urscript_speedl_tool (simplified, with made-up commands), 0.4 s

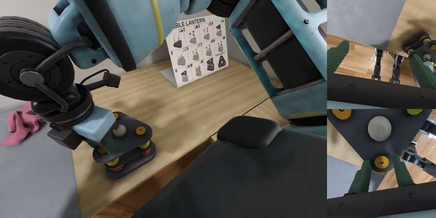R -144 274 132, 1 100 0, 94 0 -33, 38. L -375 44 101, 0 100 0, 79 0 62, 110. Base. Head -38 48. Camera 431, 0 75 67, 100 0 0

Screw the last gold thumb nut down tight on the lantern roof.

right: speedl(in_tool([0.090, 0.145, -0.103, 0.00, 0.00, 0.00]), a=5)
right: rq_move(166)
left: speedl(in_tool([0.000, 0.000, 0.000, 0.00, 0.00, 0.00]), a=5)
left: rq_move(0)
set_base([0.000, 0.000, 0.000])
set_head([0.00, 0.00])
